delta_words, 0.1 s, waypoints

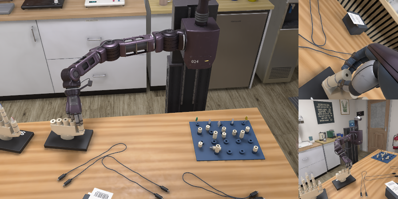R -304 885 933, -2 100 -2, 20 -2 -98, 15, tips 13 25 104, 20 53 105, 5 52 105, -9 36 47, -18 35 42. Base. Camera 1877, 0 63 77, 100 0 0

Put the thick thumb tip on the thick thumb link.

R down 5 tipaway 0 close 14t501513496i499492498m500494498r500500500l500500500 B501501500
